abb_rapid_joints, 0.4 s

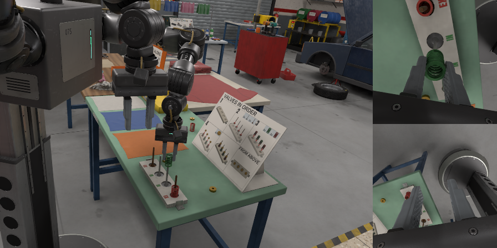R joints 140 41 -126 128 -68 28 -129, 419 -291 412, 0 0 -100, -87 -50 0, 36. L joints 89 4 -112 101 -68 -5 105, 442 43 138, 0 0 -100, -99 -16 0, 24. Torso joints 847. Base. Camera 593 -883 697, -10 91 -41, 98 16 11
T_ROB_R: MoveAbsJ [139.5,40.6,-125.6,127.7,-67.6,28.1,-128.9], vmax, fine, tool0;
T_ROB_R: g_MoveTo 35.9;
T_ROB_L: MoveAbsJ [88.8,4.3,-112.3,101.0,-68.1,-5.3,105.2], vmax, fine, tool0;
T_ROB_L: g_MoveTo 24.4;
Set_torso [846.6];
Set_base [0.0,0.0,0.0];

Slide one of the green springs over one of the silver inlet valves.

T_ROB_L: MoveAbsJ [87.5,4.1,-112.9,100.0,-67.5,-6.3,104.4], vmax, fine, tool0;
T_ROB_L: g_MoveTo 0.0;
